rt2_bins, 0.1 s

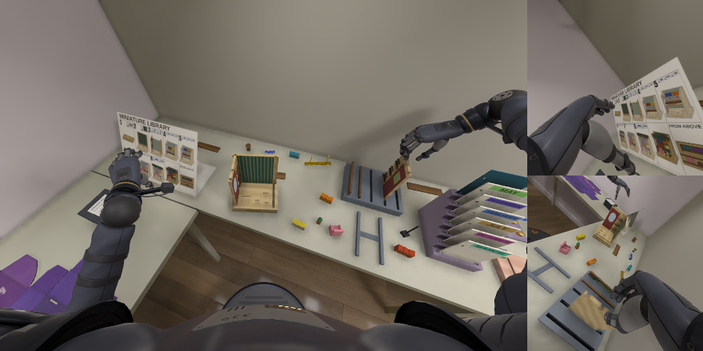R 550 -515 226, 0 0 -100, 22 98 0, 24, tips 15 27 125, 21 66 126, 4 67 125, -13 66 122, -27 69 109. L 499 398 215, 58 27 -77, -69 -32 -64, 96, tips 15 12 123, 21 -106 124, 4 -106 125, -13 -107 122, -28 -104 102. Base. Head 0 52. Camera 125 0 664, 62 0 -79, 0 -100 0

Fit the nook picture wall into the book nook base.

0 128 127 122 128 126 128 189 128 128 128 128 128 128 128 128 128 128 128 128 128 128 128 128 128 128 128 128 128 0 128 128 128 128 128 128 128 128 128 128 128 128 128 128 128 128 128 128 128 128
